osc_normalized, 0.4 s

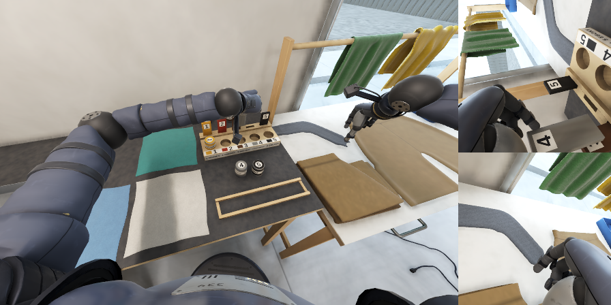R 560 -370 1033, 0 1 -100, 94 -35 0, 38, tips 15 10 124, 15 83 126, 6 44 74, -10 40 66, -22 39 60. L 648 -9 1042, 75 27 -60, -32 95 2, 25, tips 15 -15 125, 15 -66 126, 7 -44 68, -10 -41 60, -22 -40 55. Base. Head 5 50. Camera 127 6 1392, 64 6 -77, 9 -100 0

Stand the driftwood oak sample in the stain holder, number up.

[0.000, 0.000, 0.000, 0.000, 0.000, 0.000, 0.20, 0.000, 0.000, 0.000, 0.000, 0.000, 0.000, 0.000, 0.000, 0.000, 0.000, 0.000, 0.000, 0.000, 0.000, 0.000, 0.237, -0.222, -0.103, 0.003, 0.001, -0.006, 0.78, 0.000, 0.000, 0.000, 0.000, 0.000, 0.000, 0.000, 0.000, 0.000, 0.000, 0.000, 0.000, 0.000, 0.000, 0.000, 0.000, 0.000, 0.000, 0.000, 0.000]
